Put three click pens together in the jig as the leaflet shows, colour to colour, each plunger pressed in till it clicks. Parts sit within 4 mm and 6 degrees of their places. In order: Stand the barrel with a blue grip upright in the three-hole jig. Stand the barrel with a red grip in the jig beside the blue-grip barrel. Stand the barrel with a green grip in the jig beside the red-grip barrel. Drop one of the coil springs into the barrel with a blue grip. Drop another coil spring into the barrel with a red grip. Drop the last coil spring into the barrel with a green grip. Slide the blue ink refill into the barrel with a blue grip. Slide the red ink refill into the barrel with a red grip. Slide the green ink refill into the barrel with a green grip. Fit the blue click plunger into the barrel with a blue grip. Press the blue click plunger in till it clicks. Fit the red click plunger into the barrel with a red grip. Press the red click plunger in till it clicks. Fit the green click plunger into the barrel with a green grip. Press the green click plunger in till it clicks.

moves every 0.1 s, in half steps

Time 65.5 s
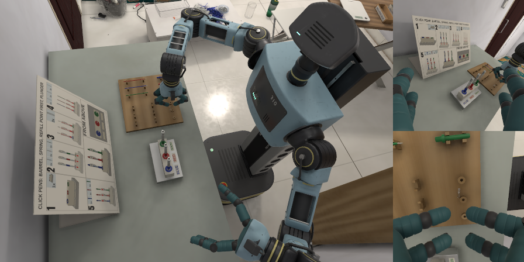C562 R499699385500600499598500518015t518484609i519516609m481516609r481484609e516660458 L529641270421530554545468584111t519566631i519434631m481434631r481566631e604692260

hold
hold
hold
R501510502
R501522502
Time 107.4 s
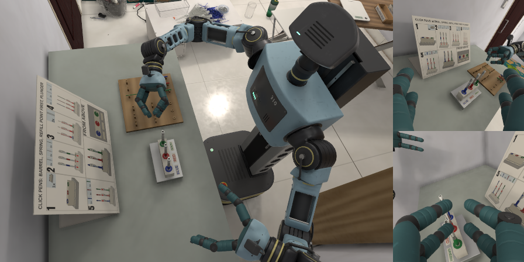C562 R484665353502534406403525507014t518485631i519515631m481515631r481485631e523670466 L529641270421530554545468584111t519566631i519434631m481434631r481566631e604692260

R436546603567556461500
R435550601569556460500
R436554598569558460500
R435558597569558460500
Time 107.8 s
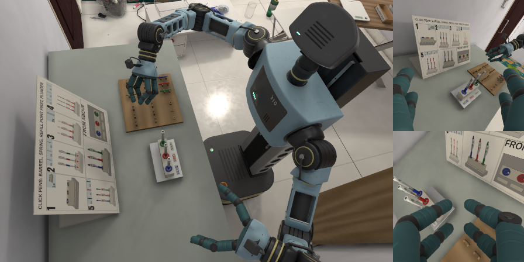C562 R472674371486569429420534549014t518485631i519515631m481515631r481485631e522660468 L529641270421530554545468584111t519566631i519434631m481434631r481566631e604692260

R438564593569558460500
R440568589569556460500
R442574584570554462500
R446578578567552463500
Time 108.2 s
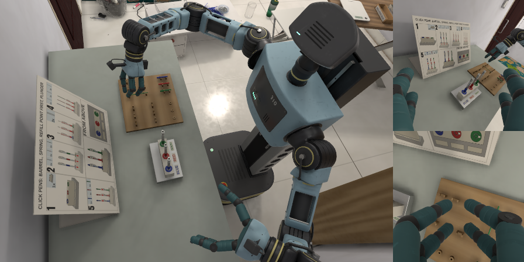C562 R460687387488594467449522583014t518485631i519515631m481515631r481485631e517655460 L529641270421530554545468584111t519566631i519434631m481434631r481566631e604692260

R454578564558544468500
R464576552544534477500
R479564533528520485500
R490548519515510494500
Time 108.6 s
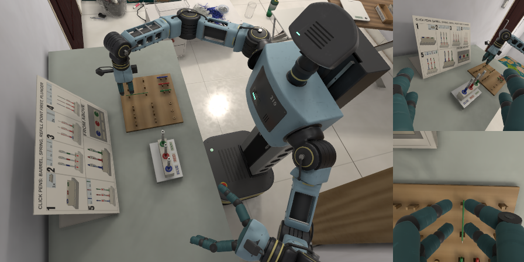C562 R453700397499600497472503596014t518485631i519515631m481515631r481485631e512654448 L529641270421530554545468584111t519566631i519434631m481434631r481566631e604692260

R497530508
hold
hold
hold
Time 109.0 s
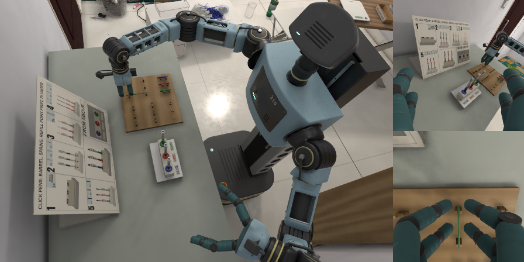C562 R452703398500600500473500596014t518485631i519515631m481515631r481485631e512656447 L529641270421530554545468584111t519566631i519434631m481434631r481566631e604692260

R503500501500500500500
hold
R503502501
R502508499
R502516499502500499500
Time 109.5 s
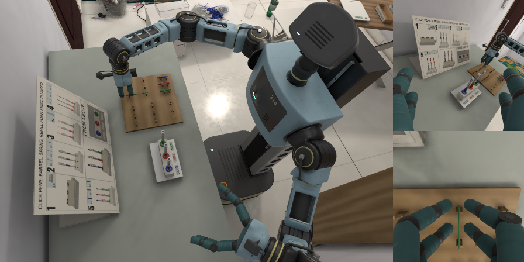C562 R452704398500600500473500596014t518485631i519515631m481515631r481485631e512656447 L529641270421530554545468584111t519566631i519434631m481434631r481566631e604692260

R501526502
R501528502
R502526504
R503518501
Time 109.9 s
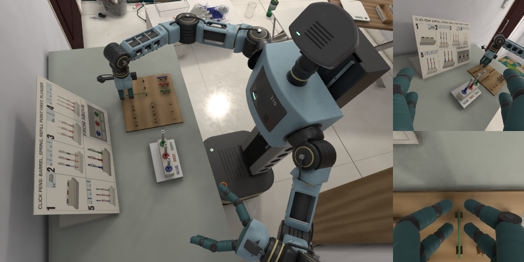C562 R452709398501600501473500596014t518485631i519515631m481515631r481485631e512657446 L529641270421530554545468584111t519566631i519434631m481434631r481566631e604692260

R503510501
hold
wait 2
Rt500504500i500495500m500495500r500504500
hold
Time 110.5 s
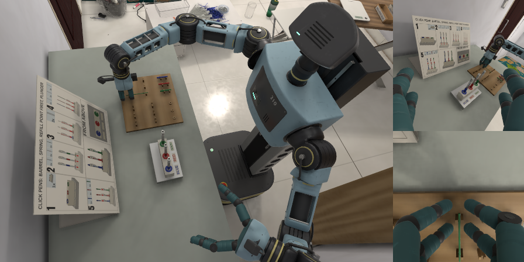C562 R453710398500600501473500596013t518485631i519515631m481515631r481485631e512658446 L529641270421530554545468584111t519566631i519434631m481434631r481566631e604692260

Rt500504500r500504500
Rt500504500i500495500m500495500r500504500
Rt500504500i500495500m500495500r500504500
Rt500504500i500495500m500495500r500504500
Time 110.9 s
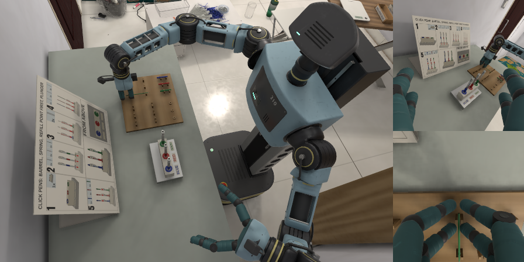C562 R453710398500600501473500596002t518490631i519509631m481509631r481490631e512658446 L529641270421530554545468584111t519566631i519434631m481434631r481566631e604692260

Rt500504500i500495500m500500499r500505500
Rt500504500i500497500m500501499r500505500
R501498502t500502499i500496498m500494498r500504498
R501488502m500493498
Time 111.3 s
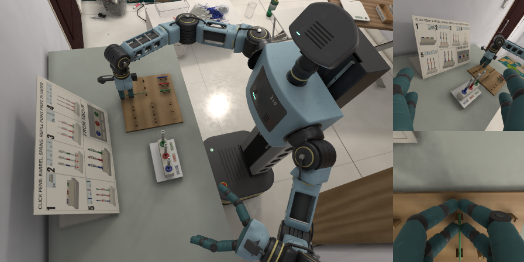C562 R453710398500600500473500596000t518493631i519507632m481510631r481493631e512658446 L529641270421530554545468584111t519566631i519434631m481434631r481566631e604692260

R503474501i500495497r500503498
R505456497496498502500i500496498
R511440490493494504500r500504498
R522424477480484513500
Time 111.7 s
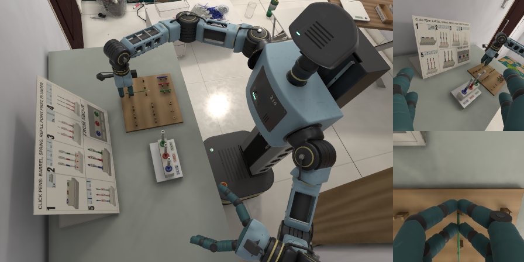C562 R453704397499600499472501596000t518492631i519506631m481507631r481492631e512656447 L529641270421530554545468584111t519566631i519434631m481434631r481566631e604692260

R534414462464470521500
R546410449449458531500
R553410441440450536500
R558414434434446538500
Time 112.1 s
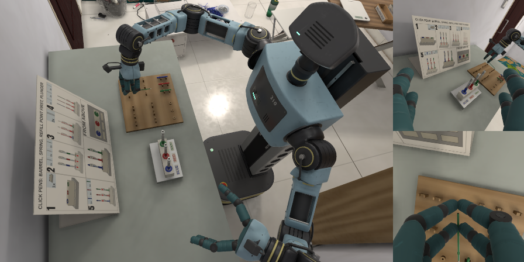C562 R459689389487595472451518585000t518492631i519506631m481507631r481492631e517655459 L529641270421530554545468583111t519566631i519434631m481434631r481566631e604692260

R560416429432444538500
R561420426430442538500
R560422424430442538500
R562426423428442539500
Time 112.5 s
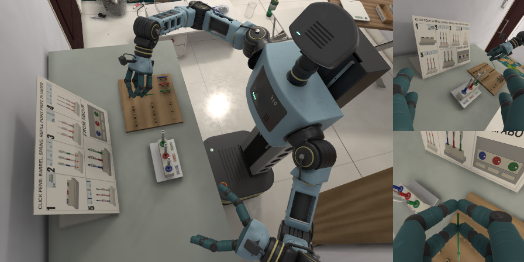C562 R470675375485572433421532553000t518492631i519506631m481507631r481492631e523659470 L529641270421530554545468583111t519566631i519434631m481434631r481566631e604692260

R562428420428444539500e518538513
R562430419428444539500
R561432417428444539500
R558436416430444538500
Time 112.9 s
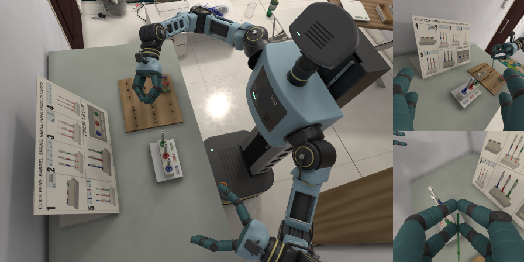C562 R481662361500537407404525510000t518492631i519506631m481507631r481492631e525666470 L529641270421530554545468584111t519566631i519434631m481434631r481566631e604692260

R556442417433448537500
R554450421444456531500
R551460429456468525500
R541476445472480515500
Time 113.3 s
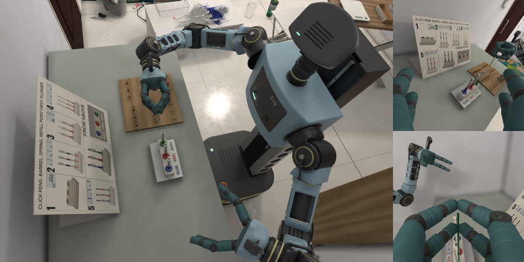C562 R491652347522507403403505478000t518492631i519506631m481507631r481492631e521678457 L529641270421530554545468584111t519566631i519434631m481434631r481566631e604691260

R528490463484490508500
R515498481
R508500494
hold
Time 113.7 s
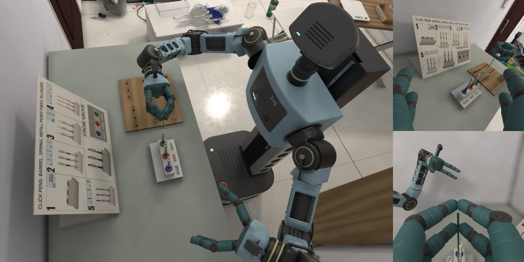C562 R495651342527501404404500473000t518492631i519506631m481507631r481492631e521681453 L529641270421530554545468584111t519566631i519434631m481434631r481566631e604692260

hold
hold
R499504498502498499500
R496510497
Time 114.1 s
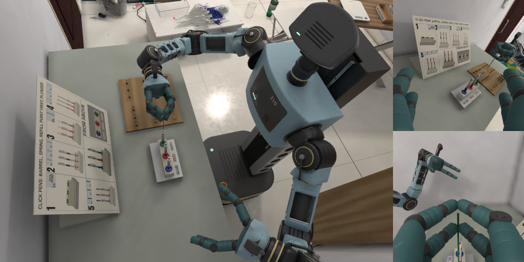C562 R495651342527501404404500473000t518492631i519506631m481507631r481492631e521681453 L529641270421530554545468584111t519566631i519434631m481434631r481566631e604692260

R497514499
R500516500
R501522502
R503530501
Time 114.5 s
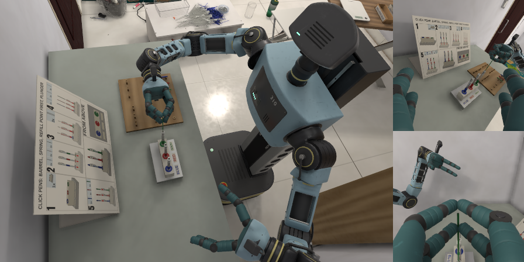C562 R494655342527501404404500473000t518492631i519506631m481507631r481492631e521682452 L529641270421530554545468584111t519566631i519434631m481434631r481566631e604692260

R501538502
R501544502
R501546502
R504546503
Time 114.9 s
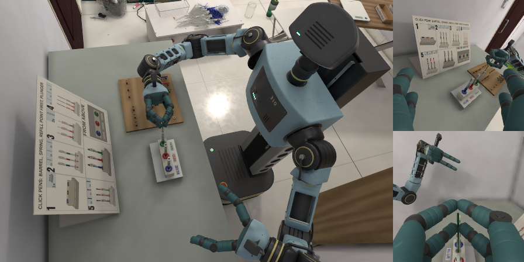C562 R494662342527501404404500473000t518492631i519506631m481507631r481492631e523685452 L529641270421530554545468584111t519566631i519434631m481434631r481566631e604692260

R504538503
R503526501
R501514502
R501506502
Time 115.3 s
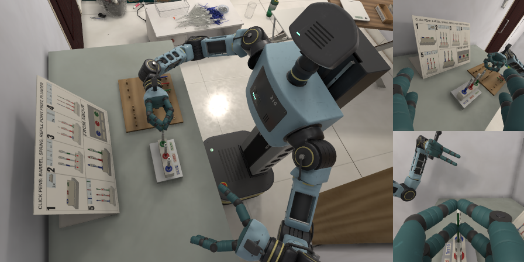C562 R494667342528501404404500472000t518492631i519506631m481507631r481492631e525688452 L529641270421530554545468584111t519566631i519434631m481434631r481566631e604692260

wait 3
Rt500501499i500498498m500496498r500503498
R502496504t500497499i500503499m500501499r500499499
R501488506t500493500i500508500m500506500r500494500
R499482512t500493501i500509501m500508501r500493501
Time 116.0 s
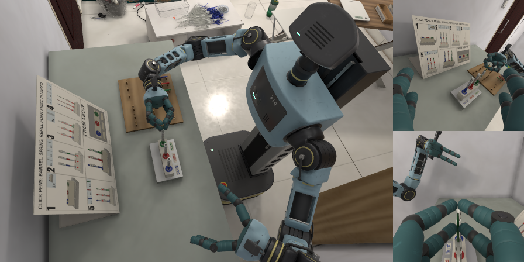C562 R494666342527501404404500473002t518490630i519508630m481509631r481490630e525687453 L529641270421530554545468584111t519566631i519434631m481434631r481566631e604692260

R498472521502502499500m500508501r500494501
R495466534505504497500m500505500
R491470561516512492500t500499500m500502500e507456557
R488480585528522484500e519440585
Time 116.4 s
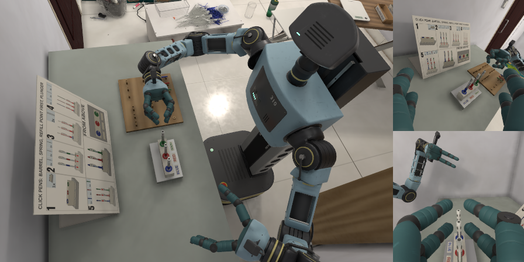C562 R493662347525505403403503475013t518485631i519515631m481516631r481485631e524684457 L529641270421530554545468584111t519566631i519434631m481434631r481566631e604692260

R486496604541532474500i500501500e534420606
R487510615553540468500 L502498504
R486522617560546464500
R485532618562548463500
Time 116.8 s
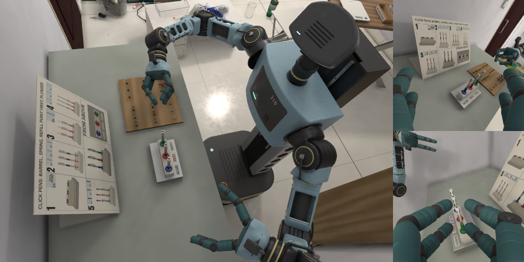C562 R489663366506530405403523501014t518485631i519515631m481516631r481484631e531669476 L529641270421530554545468584111t519566631i519434631m481434631r481566631e604691260

R484538616564550462500
R483542615564550462500
R484548612566550462500
R483550610566550462500
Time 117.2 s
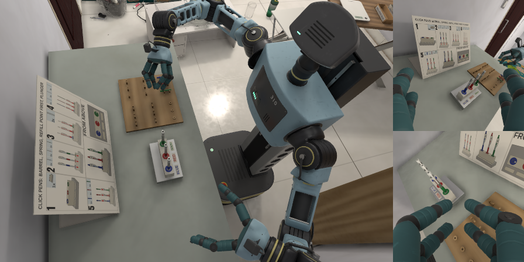C562 R486671386490563423415535539014t518485631i519516631m481516631r481484631e538658484 L529641270421530554545468584111t519566631i519434631m481434631r481566631e604691260

R484556608566550462500
R483558606566550462500
R483564601566550462500
R483568599568548462500
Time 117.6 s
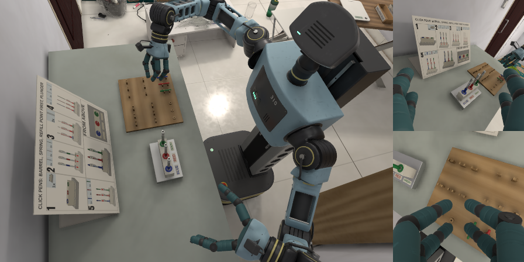C562 R482682405490589456440530574015t518485631i519516631m481516631r481484631e536656483 L529641270421530554545468584111t519566631i519434631m481434631r481566631e604691260

R484572591567546463500
R487574583563544465500
R488574569551536472500
R493570556539526480500
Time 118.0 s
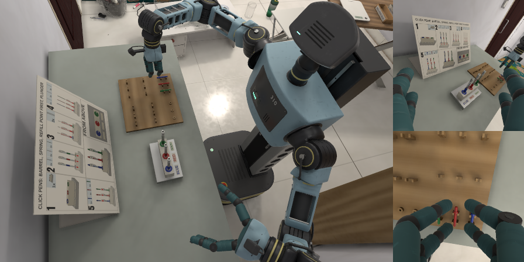C562 R479695420502600491466509594015t518485631i519516631m481515631r481484631e530658478 L529641270421530554545468584111t519566631i519434631m481434631r481566631e604691260

R496558536523516488500
R499544521512508494500
R502526508
R501512502
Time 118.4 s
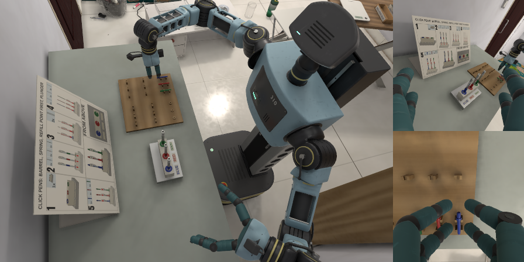C562 R478703425507600502474500596015t518485631i519516631m481515631r481484631e529660476 L529641270421530554545468584111t519566631i519434631m481434631r481566631e604691260

hold
hold
hold
R502506499
R502514499
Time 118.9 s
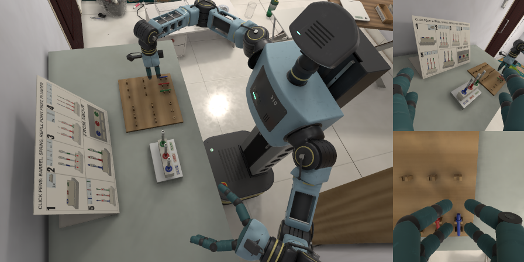C562 R478704425507600502473500596015t518485631i519516631m481515631r481484631e529660476 L529641270421530554545468584111t519566631i519434631m481434631r481566631e604691260

R502524499500498500500
R500532500
R501530502
R501526502
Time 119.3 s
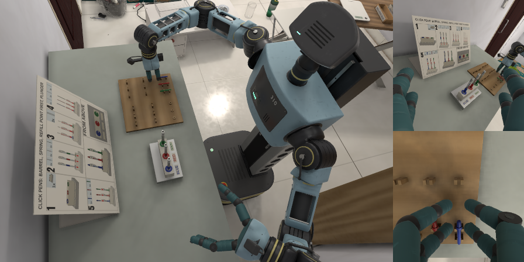C562 R478709425507600502473500596015t518485631i519516631m481515631r481484631e529662476 L529641270421530554545468584111t519566631i519434631m481434631r481566631e604691260

R503516501
hold
hold
hold
Rt500505500i500495500m500495500r500506500
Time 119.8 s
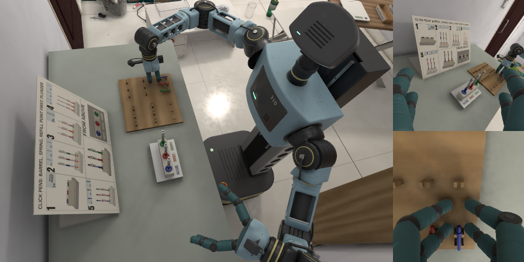C562 R478711425507600502473500596015t518485631i519516631m481515631r481484631e530662476 L529641270421530554545468584111t519566631i519434631m481434631r481566631e604691260

hold
Rt500505500i500495500m500495500
Rt500505500i500495500m500495500r500506500
Rt500505500i500495500m500495500r500506500
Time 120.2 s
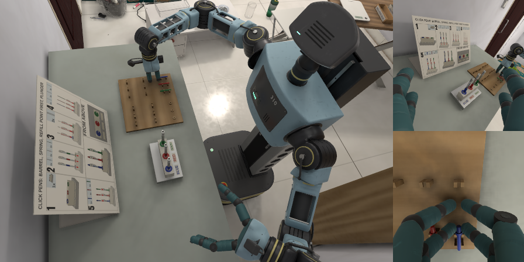C562 R478711425507600502473500596004t518490631i519510631m481511631r481490632e530662476 L529641270421530554545468584111t519566631i519434631m481434631r481566631e604691260

Rt500505500i500495500m500499500r500501500
R501496502t500501500i500499500m500497499r500503499
R501488502t500502499i500496498m500493497r500507497
R502476499
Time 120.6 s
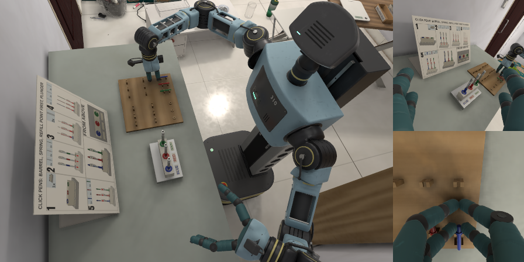C562 R478710425507600502473500596000t518493631i519508631m481510632r481491632e530662476 L529641270421530554545468584111t519566631i519434631m481434631r481566631e604691260

R503462492r500507497
R506450481496498502500
R512438458490492507500
R517430433480482513500
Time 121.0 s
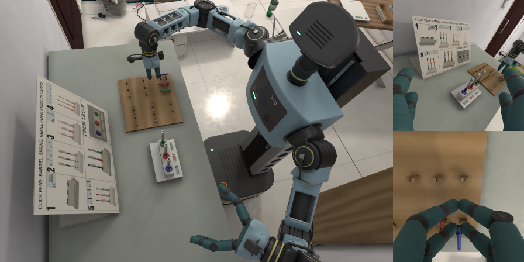C562 R479703422505600500471502596000t518494631i519507631m481510632r481491632e529660476 L529641270421530554545468584111t519566631i519434631m481434631r481566631e604691260

R521424410465472520500
R525420395455462526500e503484505
R527420387447456532500
R527422382443454534500
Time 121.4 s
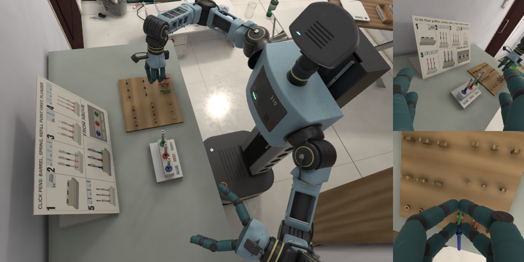C562 R482689405494597477452517586000t518494631i519507631m481510632r481491632e529658476 L529641270421530554545468584111t519566631i519434631m481434631r481566631e604691260

R528424380442452532500
R527428378440452533500
R526430376440452533500
R527432374440452533500
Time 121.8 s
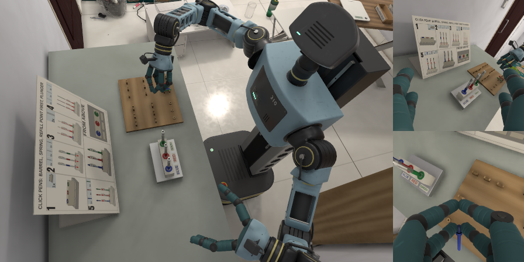C562 R487677383488582444426530560000t518494631i519507631m481510632r481491632e529659476 L529641270421530554545468584111t519566631i519434631m481434631r481566631e604691260

R527434374440452533500
R526436372440454533500
R525440370439454534500
R525442370439454534500
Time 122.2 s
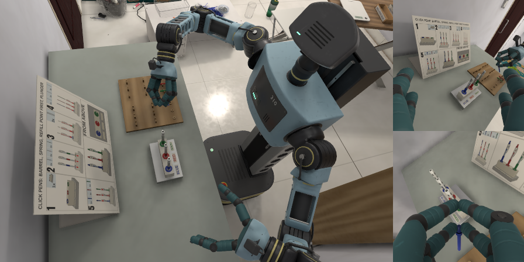C562 R492665360495557418408530526000t518494631i519507631m481510632r481491632e524665469 L529641270421530554545468584111t519566631i519434631m481434631r481566631e604691260

R524448368439452534500
R523452366441454535500
R523460366442456532500
R522470369446460530500
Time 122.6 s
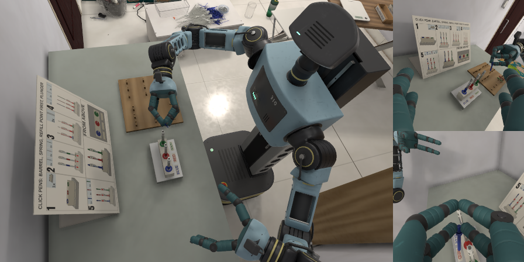C562 R497656337513527405402514490000t518494631i519507631m481510632r481491632e518676452 L529641270421530554545468584111t519566631i519434631m481434631r481566631e604691260

R521488383456470525500
R519506402469480518500
R513520435482490509500
R508526464
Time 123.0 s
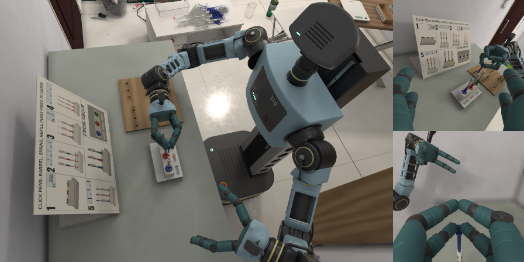C562 R501655319526509404404500474000t518494631i519507631m481510632r481491632e517683434 L529641270421530554545468584111t519566631i519434631m481434631r481566631e604691260

R503522487
R502512499498500501500
hold
hold
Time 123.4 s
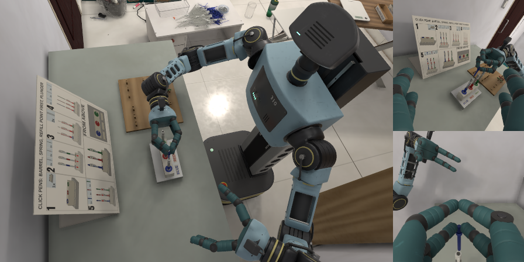C562 R501658317527508404404499473000t518494631i519507631m481510632r481491632e518685433 L529641270421530554545468584111t519566631i519434631m481434631r481566631e604691260

hold
hold
R503504501499500498500
R504508503
R502512504498500496500
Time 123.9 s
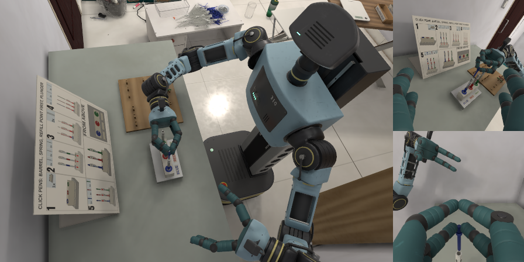C562 R501659317527507404404500473000t518494631i519507631m481510632r481491632e519686433 L529641270421530554545468584111t519566631i519434631m481434631r481566631e604691260

R502512504
R501512502
R501512502
R501514502
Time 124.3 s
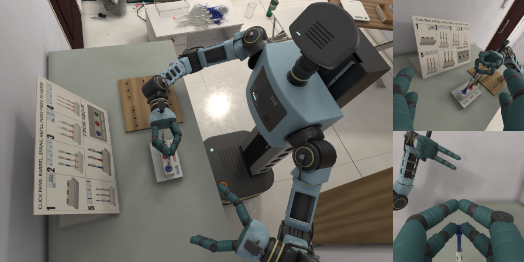C562 R501661317527506404404501473000t518494631i519507631m481510632r481491632e520687433 L529641270421530554545468584111t519566631i519434631m481434631r481566631e604691260

R502514504
R502514504
R501512502
R501512502
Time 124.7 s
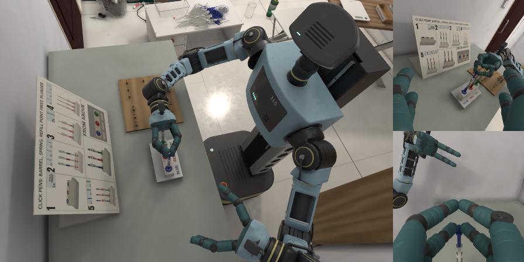C562 R501664317527506404404501473000t518494631i519507631m481510632r481491632e520689433 L529641270421530554545468584111t519566631i519434631m481434631r481566631e604691260

R503514501
R502514504
R502514504
R501512502
